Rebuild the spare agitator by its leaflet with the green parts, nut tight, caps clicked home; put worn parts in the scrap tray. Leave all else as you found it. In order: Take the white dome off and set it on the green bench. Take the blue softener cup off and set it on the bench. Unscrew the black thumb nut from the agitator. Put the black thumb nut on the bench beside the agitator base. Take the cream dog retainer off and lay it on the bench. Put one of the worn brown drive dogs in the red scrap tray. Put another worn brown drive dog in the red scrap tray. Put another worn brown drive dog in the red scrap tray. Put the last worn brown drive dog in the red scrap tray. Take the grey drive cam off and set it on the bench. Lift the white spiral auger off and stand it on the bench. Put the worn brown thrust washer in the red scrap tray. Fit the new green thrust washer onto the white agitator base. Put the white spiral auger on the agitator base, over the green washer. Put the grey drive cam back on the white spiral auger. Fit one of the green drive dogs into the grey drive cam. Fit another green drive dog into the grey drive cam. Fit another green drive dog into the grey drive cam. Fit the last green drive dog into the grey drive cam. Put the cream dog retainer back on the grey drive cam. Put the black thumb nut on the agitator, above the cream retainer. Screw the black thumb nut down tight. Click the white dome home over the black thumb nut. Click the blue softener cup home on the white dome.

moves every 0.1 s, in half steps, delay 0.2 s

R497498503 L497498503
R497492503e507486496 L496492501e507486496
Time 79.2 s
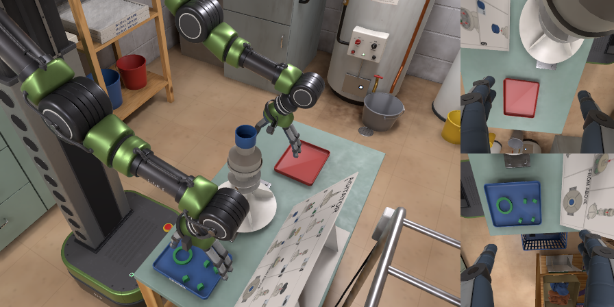C545 R484691360500600500588500453126t500425646i512574647m488574647e428605390 L536691457500600500412500547126t500575645i512426647m488426647e480605487

R497480503e507474496 L496480501e507474496
R496466501e507462496 L496466501e507462496
R496462501e507456496 L497462503e507456496
R496470501e507464496 L497470503e507464496
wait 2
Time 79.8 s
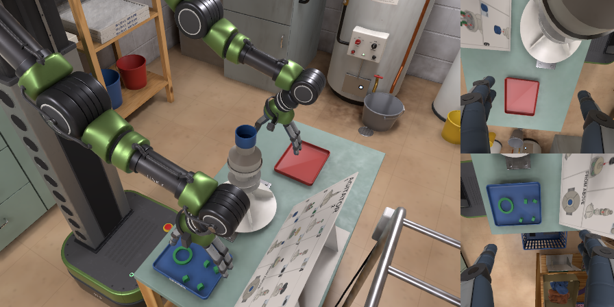C545 R484687360500600500588500453126t500425646i512574647m488574647e428601390 L536687457500600500412500547126t500575645i512426647m488426647e480601487

hold
hold
hold
hold
B501503502
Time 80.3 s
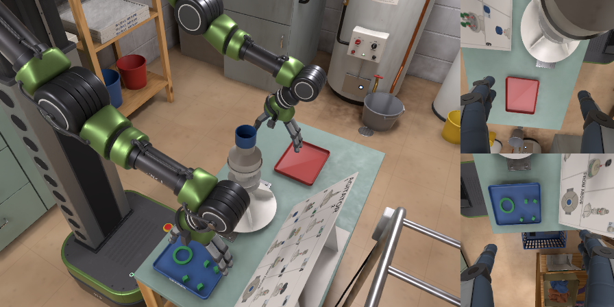C545 R484686360500600500588500453126t500425646i512574647m488574647e428599390 L536686457500600500412500547126t500575645i512426647m488426647e480599487

L496498501 B503513510
B506527520
B507537526
B507536525
B505524517
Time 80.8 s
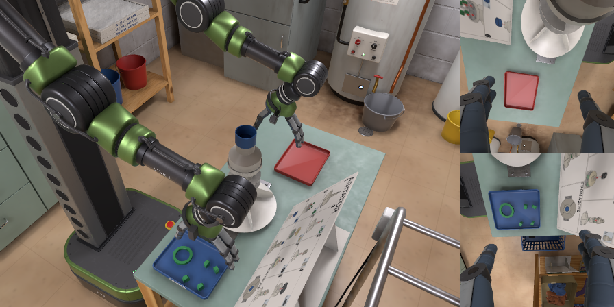C545 R490686365500600501590500455126t500425646i512574647m488574647e434599396 L539685464500600501410500545126t500575645i512426647m488426647e483599494

hold
hold
hold
hold
hold
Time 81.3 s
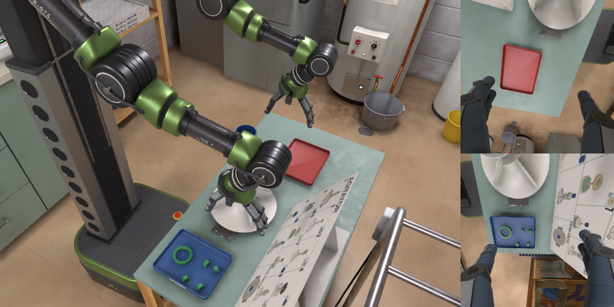C545 R505685384499600499592500460126t500425646i512574647m488574647e444600407 L549687485499600499408500540126t500575645i512426647m488426647e488600508

hold
hold
hold
hold
hold
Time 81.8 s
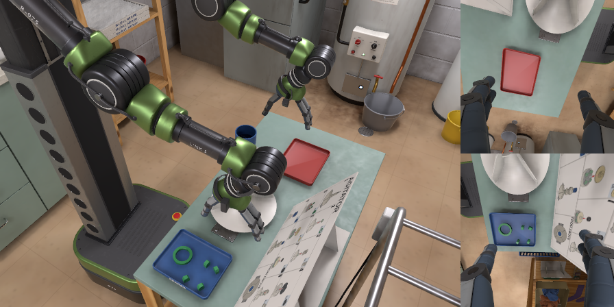C545 R504685381500600500592500460126t500425646i512574647m488574647e445599407 L548686483500600500408500540126t500575645i512426647m488426647e489599508

hold
hold
hold
hold
R498504504e506500497 L498506504e506500497
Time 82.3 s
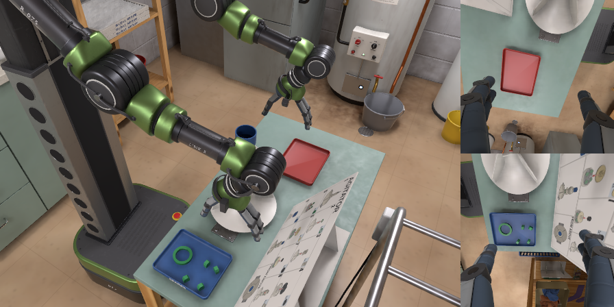C545 R503686380500600500592500460126t500425646i512574647m488574647e444599406 L547686482500600500408500540126t500575645i512426647m488426647e489599508

R496518501e506514497 L496518501e506514497
R494538500e507530496 L494536500e507530496
R494554500e512538495 L494554500e512538495
R497566500e516538494 L497564500e516538494
R499562501e512542495 L499562501e513542494
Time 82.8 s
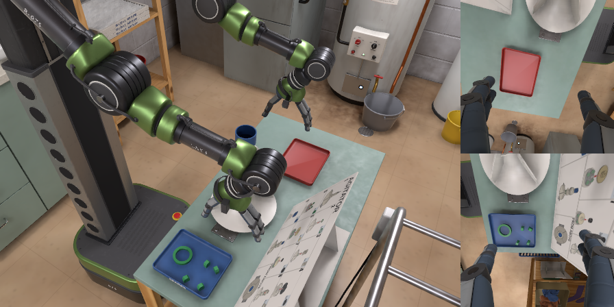C545 R503688381500600500592500460126t500425646i512574647m488574647e445602407 L547689482500600500408500540126t500575645i512426647m488426647e489602508

R497558503e510544496 L497558503e510544496
R497552503e506548497 L497552503e506548497
R496552501e506548497 L494552503e507548496
R496552501e506548497 L496552501e506548497
R496550501e504550499 L496550501e506550497
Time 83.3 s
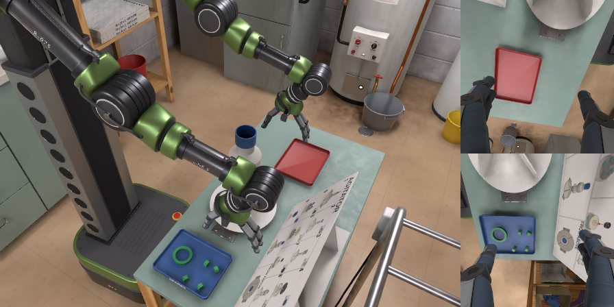C545 R503701381500600500592500460126t500425646i512574647m488574647e445612406 L547701482500600500408500540126t500575645i512426647m488426647e490612507

R496540501e500556500 L496542501e500556500
R497526503e499542501 Le499544501
hold
hold
R496498501
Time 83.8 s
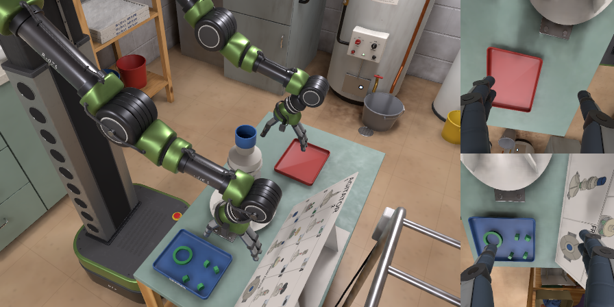C545 R503711381500600500592500460126t500425646i512574647m488574647e445624406 L547711482500600500408500540126t500575645i512426647m488426647e489623508

hold
L499500501
hold
R496502504501496499500 L500496497496504498500
R490510509505488493500 L506492489490512495500
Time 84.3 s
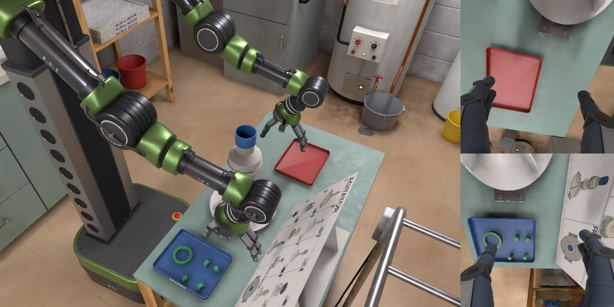C545 R503711381500600500592500460126t500425646i512574647m488574647e444625407 L547711482500600500408500540126t500575645i512426647m488426647e489625508

R479524519509472486500 L514484479481528491500
R465538532517452480500 L524472464470548484500
R450546543522434474500 L530460453460566480500
R437540552524418470500 L531446448456582475500
R430526553524408470500 L523434452457594474500
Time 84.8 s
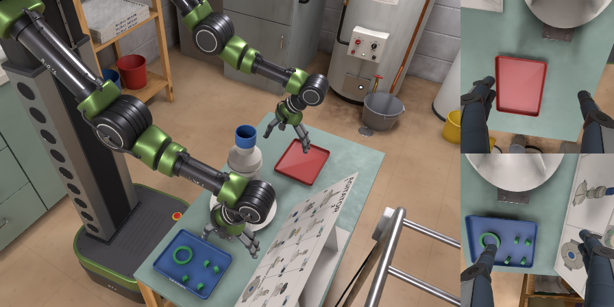C545 R501714383505600505596496472126t500425646i512574647m488574647e439630409 L550710479503600491414507551126t500575645i512426647m488426647e487627508

R430506551521402470500 L513426458462600473500
R433482542517400471500 L503422470469604472500
R441456530513398472500 L492418483476606471500
R451432515505398473500 L486416497484608468500
R463408498497398476500 L477416510493608469500
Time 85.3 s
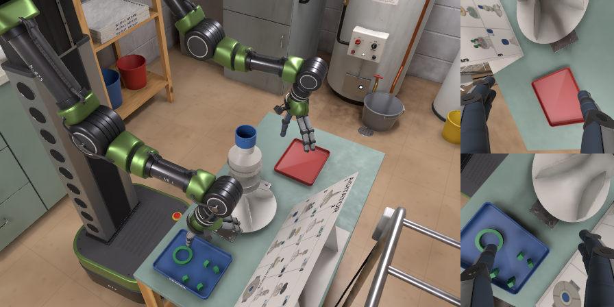C545 R489719393515595528592476530126t500425646i512574647m488574647e419644418 L554697469504592460463538585126t500575645i512426647m488426647e480633511

R471386483490398477500 L472416526503608468500
R479364468481398479500 L467416541511608468500
R484346455474400483500 L468416557520606466500
R485332446465406486500 L467416571528604466500
R484328438458412490500 L468414581536600465500
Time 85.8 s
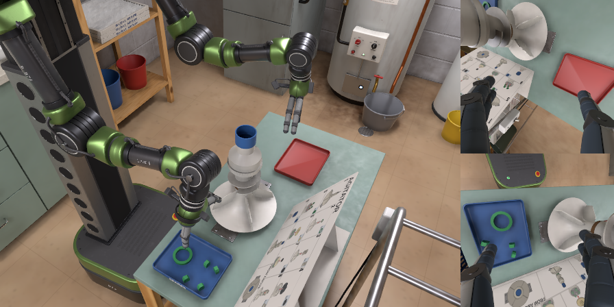C545 R481700393508593535545465582126t500425646i512574647m488574647e406649423 L550680471491590458538542582126t500575645i512426647m488426647e471639515

R482332438455424492500 L472414588541592468500
R478348444459436497500 L476418584542580469500
R481380455466454498500 L483432573538562476500
R484416468474470502500 L488452552529542484500
R491452481484484501500 L493472531517522489500
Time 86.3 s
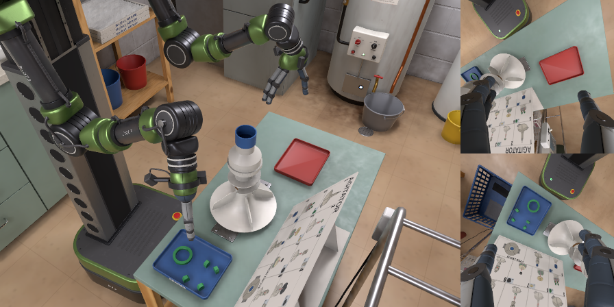C545 R478668381501599511488489599126t500425646i512574647m488574647e405649424 L545663487494599486590512543126t500575645i512426647m488426647e462644519

L497488514509510495500
hold
R499498501
hold
hold
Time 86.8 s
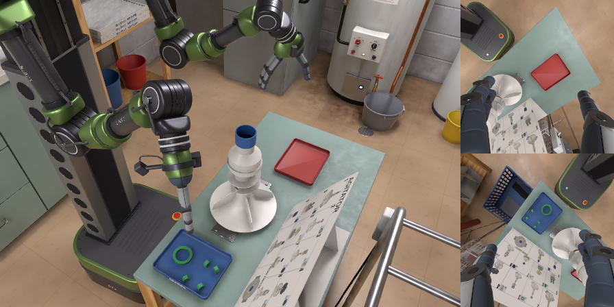C545 R476657376500600500474500597126t500425646i512574647m488574647e406649423 L544657494500600500597500526126t500575645i512426647m488426647e459646520

hold
L497498500
R497498503 L496498501
hold
L496498501
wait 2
R504486510500496500500t500507500i500494500m500494500 L488490490490500498500t500499500i500501500m500501500
R513476526500490500500t500512500i500488500m500488500 L476484473476500495500t500490504i500508503m500508503
R533472557500484500500t500511500i500489500m500489500 L452494441461500490500t500497500i500503500m500503500
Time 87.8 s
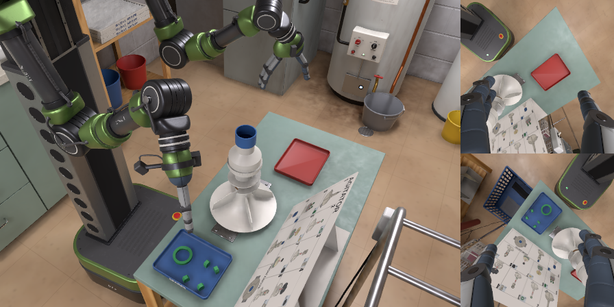C545 R476657377500600500474500597126t500425646i512574647m488574647e406649423 L543657494500600500597500526126t500575645i512426647m488426647e459646520

R551478586500480500500t500511499i500490499m500490499 L429512410447500486500t500489503i500508502m500508502
R567484612500478500500t500511500i500489500m500489500 L410528384437500484500t500503498i500498499m500498499
R576486625500474500500t500505500i500499500m500499500 L400534372433500483500t500492502i500506502m500506502
R582488634501474499500t500513501i500490501m500490501 L396536365430502483500t500506498i500496499m500496499
R585486634501472499500t500503500i500497500m500497500 L394538364429502481500t500505498m500497498
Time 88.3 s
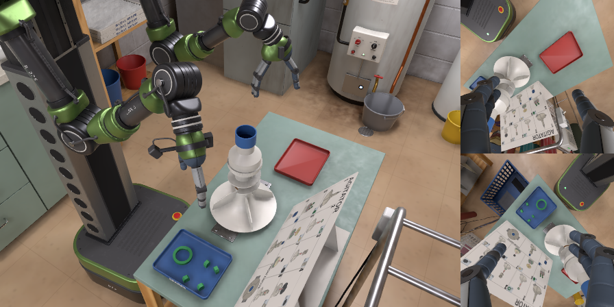C545 R484653388500600500465500594097t500442646i512557647m488557647e410648425 L534657480507596475596500526117t500567648i512433648m488433648e448649524

R584488637501472499500t500502499 L396540365427502483500i500496498
R585488634501472499500t500507500i500495500m500495500 L405546375430500483500m500498499
R582488631501474499500t500525497i500482499m500482499 L429558405441500486500
R575490621501476499500t500504500i500497500m500497500 L458570436454502488500
R557502595501480499500t500490500i500505500m500505500 L484570453469502493500
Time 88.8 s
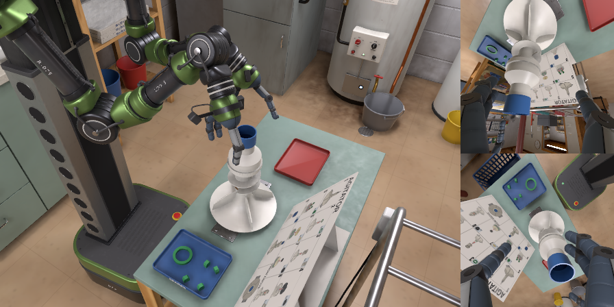C545 R499651412500600500449500586086t500449646i512552647m488552647e421644432 L517664455517576437597500526125t500572646i512430647m488430647e425652537

R537514564501484499500i500509500m500509500 L501564453
R518516535 L508556449
R506510513501494499500 L509548448
L506532462
L502516479
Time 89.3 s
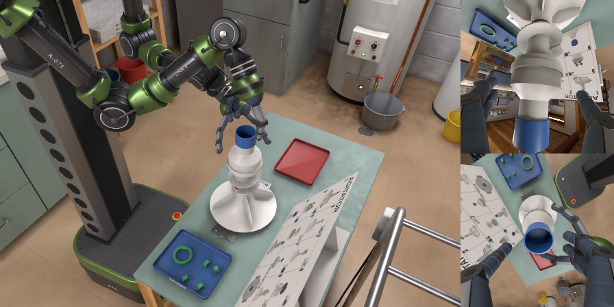C545 R512651433500600500437500578082t500450646i512549647m488549647e428641438 L511676441521556420597500526126t500572645i512429647m488429647e421651541

R497498500500500500500
hold
hold
hold
hold
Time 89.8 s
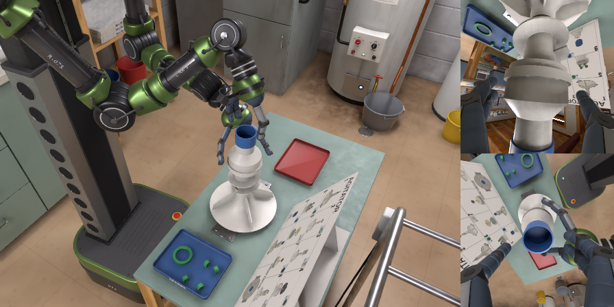C545 R512652434500600500436500577084t500449646i512550647m488550647e428641438 L512682435521556420597500526126t500572645i512429647m488429647e424652539

hold
R497498497
hold
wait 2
R497510500t500504500i500497500m500497500 Lt500496500i500504500m500504500
R497522500i500496500m500496500 Lt500495500i500505500m500505500
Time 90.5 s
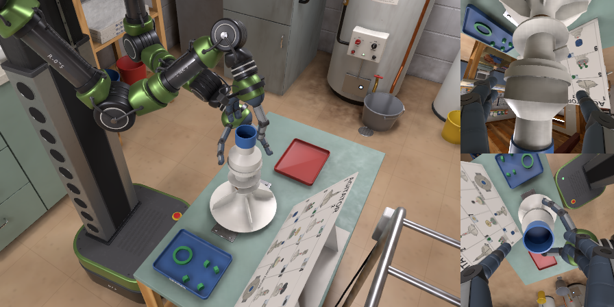C545 R512652433500600500436500577084t500449646i512550647m488550647e428641438 L512682435521556420597500526126t500572645i512429647m488429647e424652539

R497536500t500504500i500496500m500496500 Lt500495500
R497542500t500504500i500496500m500496500 Lt500495500i500504500m500504500
R497544500t500504500i500496500m500496500 Lt500495500i500504500m500504500
R497538500t500504500i500496500m500496500 Lt500495500i500504500m500504500
R497526500t500505500i500495500m500495500 Lt500496500i500504500m500504500
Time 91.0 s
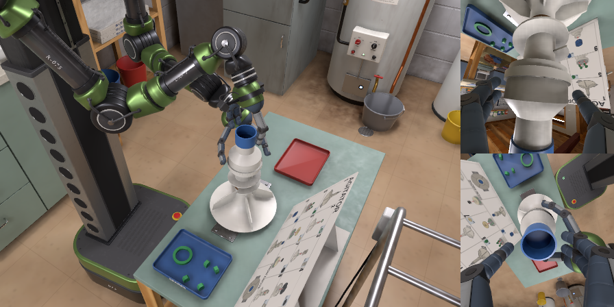C545 R512657433500600500436500577075t500453646i512546647m488546647e426642438 L512682435521556420597500526114t500566646i512435647m488435647e424652539

Rt500505500i500495500m500495500 Lt500496500i500504500m500504500
Rt500505500i500495500m500495500 Lt500496500i500504500m500504500
Rt500505500i500495500m500495500 Lt500496500i500504500m500504500
Rt500505500i500495500m500495500 Lt500496500i500504500m500504500
Rt500505500i500495500m500495500 Lt500496500i500499500m500504500
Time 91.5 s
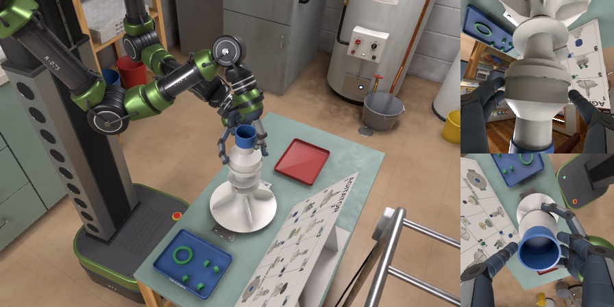C545 R512662433500600500436500577061t500461646i512538647m488538647e424643438 L512682435521556420597500526100t500558646i512442647m488442647e424652539

Rt500505500i500495500m500495500 Lt500496500m500504500
Rt500500499i500495500m500500499 Lt500495500m500504500
Rt500509498i500493499m500493499 Lt500501500m500505500
Rt500527491i500480495m500479495 Lt500491501i500507501m500507501
R500492500t500542482i500468489m500466490 Lt500471498i500522501m500521500
R499482501t500544479i500464487m500463487 L497502500t500454490i500536498m500535496
R500468500t500543479i500463486m500461486 Lt500450486i500540496m500540494
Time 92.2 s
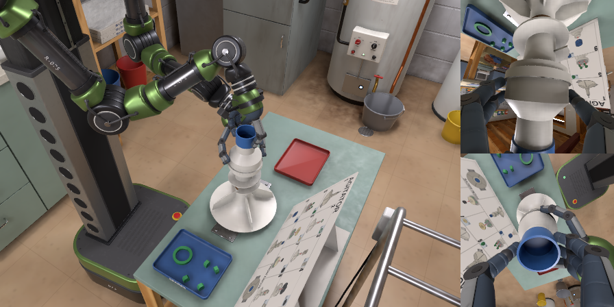C545 R512662433500600500436500577050t500467645i512533647m488535647e424643438 L512682435521556420597500526092t500554646i512442647m488447647e424652539

R497458500 L497502500501500499500t500450485i500542495m500543493
R498460483 Lt500451486i500541495m500544493
R497472452500498500500 Lm500546492
R495488412500496500500 L497498500
R494500375500494500500 L497488500
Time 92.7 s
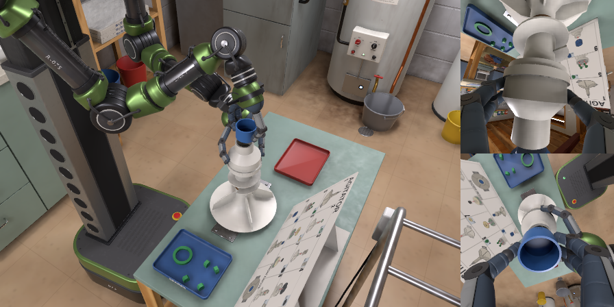C545 R512656433500600500436500577048t500469644i512533647m488535646e426642438 L512682435521556420597501526086t500549645i512446647m488446647e424652538

R494512357500494500500 L497474500
R494524354500492500500 L497458500
R492544369499492499500 L497434500
R492566393499492499500 L497414503
R494592422499494499500 L500400508500496500500
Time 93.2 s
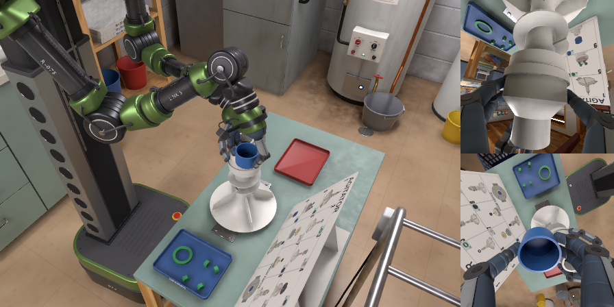C545 R512658407499600501432499574048t500469644i512533647m488535646e425642429 L512678435521556420597500526086t500549645i512446647m488446647e424652538

R495618450499494499500 L505398520503490500500
R497640470499494499500 L515430549504484502500
R496654487499492499500 L526482588506480503500
R497662497499492499500 L537530621506476503500
R496666504499492499500 L542560641506474503500
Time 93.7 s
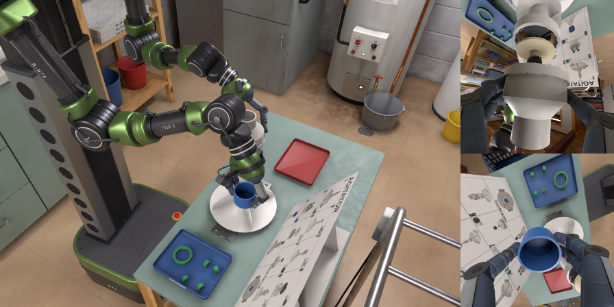C545 R511676394499600500429499571048t500469644i512533647m488535646e419645425 L513661438524557422595500530086t500549645i512446647m488446647e425652537

R496668504499494499500 L546570648504474502500
R496668504500494497500 L546572648504474502500
R497658503500494497500 L546572648504474502500
R497642503501494499500 L547572647506472500500
R497616503500494500500 L546574648504472499500
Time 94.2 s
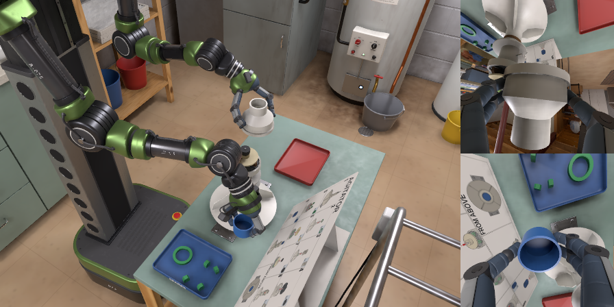C545 R511712393499600500426500567048t500469644i512533647m488535646e415646425 L523673467537561429588501547086t500549645i512446647m488446647e415651543

R497586503 L546574648501472499500
R499558501 L544574649501472499500
R499536501t500541481 L546572651501472499500
R499522501 L547572649500472497500
L547572649500472497500
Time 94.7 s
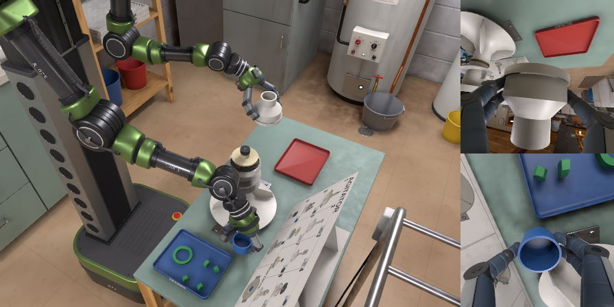C545 R511733393499600500424499565048t500469644i512533647m488535646e420644424 L533688497549562438578500562086t500549645i512446647m488446647e407649539

L546578642499472496500
R499500501500500497500 L541586634499472496500
L535594609499472496500
L523604579499474496500
R499500501500500500500 L513606550499478496500
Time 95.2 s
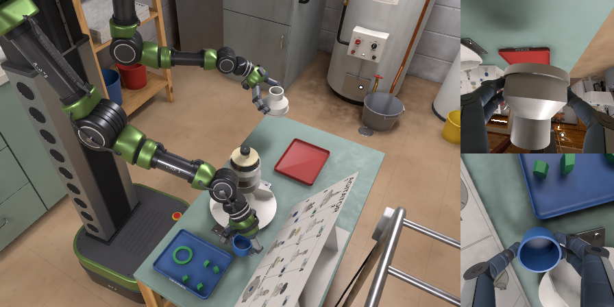C545 R511735393500600500424500564048t500469644i512533647m488535646e421644424 L542703525560560447566500575086t500549645i512446647m488446647e412651533

L506590527499484496500
L501566513499490499500
L498544504499492499500
L497536503
L497534500499494499500
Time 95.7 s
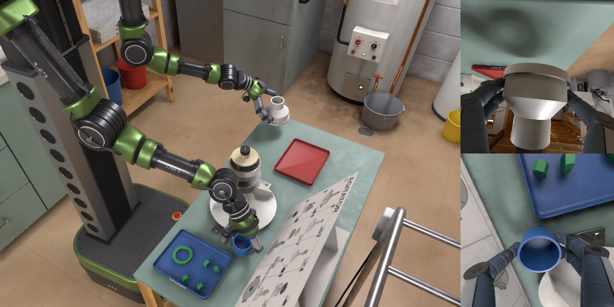C545 R511735393500600500424500564048t500469644i512533647m488535646e421644424 L545721534568558455556499583086t500549645i512446647m488446647e420652533

L497534500499494499500
L499534499499494499500
L499540499500494497500
L499542499500494497500
L499538499
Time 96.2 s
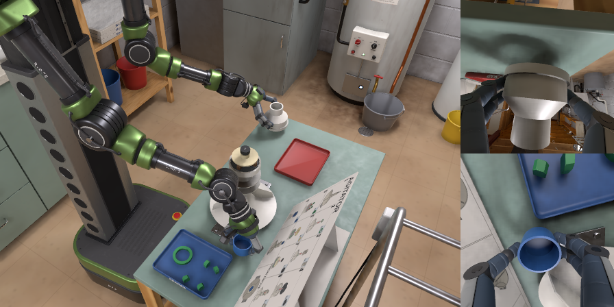C545 R511735393500600500424500564048t500469644i512533647m488535646e421644424 L545729534570557457552500585086t500549645i512446647m488446647e424652534

L499528499
L497516500
hold
hold
hold
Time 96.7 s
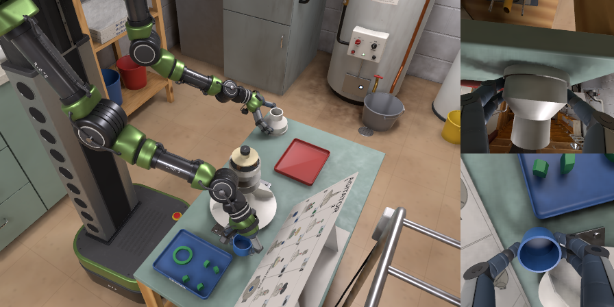C545 R511735393500600500424500564048t500469644i512533647m488535646e421644424 L545735534571556458550500586086t500549645i512446647m488446647e428652534

hold
Rt500532488i500471491m500469491 L497504500501500499500t500463493i500530499m500535497
Rt500512497i500490498m500489498 Lt500487500i500510501m500512501
Rt500499500i500501500m500501500 L496502498t500501500i500499500m500499500
Rt500498500i500502500m500502500 Lt500502500i500499500m500498500
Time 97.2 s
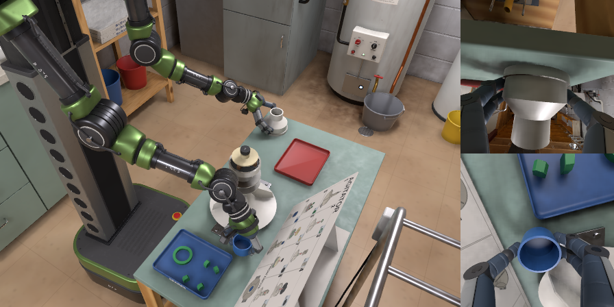C545 R511735393500600500424500564049t500468644i512533647m488535646e421644424 L545735534571556458550501587087t500549645i512445647m488445647e428652534

Rt500498500i500503500m500503500 Lt500503500i500498501m500498500
Rt500497500i500504500m500504500 Lt500503500i500498501m500497500
Rt500492501i500507500m500507500 Lt500516500i500490501m500489500
Ri500505500m500504500 Lt500520500i500486500m500488500
Rm500501500 Lt500513500i500492500m500494500
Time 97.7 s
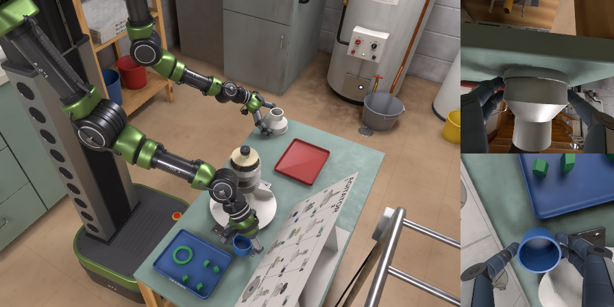C545 R511735393500600500424500564056t500465644i512537647m488538647e421644424 L545736534572556458550500587095t500553645i512440647m488442647e428652534

Lt500503500i500501500
R499498499 Li500505500
hold
R499494499 L499496501t500499500
R497478500 L494480503
R497460500 L490462507
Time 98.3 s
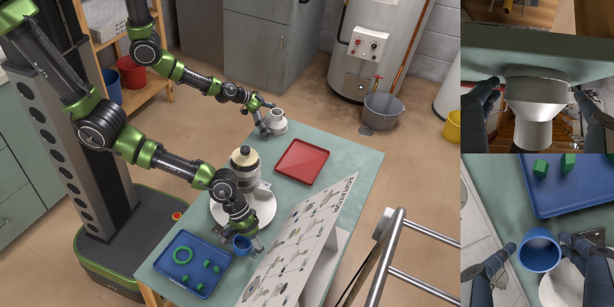C545 R511735393500600500424500564067t500458645i512541647m488542647e421644424 L545736534572556459550500586119t500569645i512433647m488433647e428652534

R497448500 L487446506
R497444500500502500500 L488442505
R499446501500504500500 L491440502
R499446501500506500500 L493442501
R500442500500508500500 L494436503506504503500
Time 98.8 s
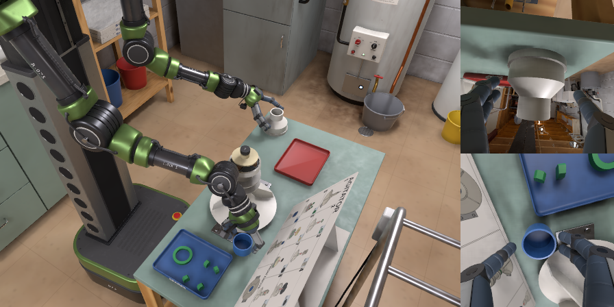C545 R511727393500600500424500565067t500457645i512541647m488542647e418645425 L544728535572556459550500587118t500568645i512433647m488433647e422652533

R500438500500512500500 L496430501513506505500
R497434500500514500500 L497424500517508506500
R497432500500516500500 L494424497518510508500
R497410500500520500500 L498410474530518516500
R500380500500526500500 L500394443547530525500
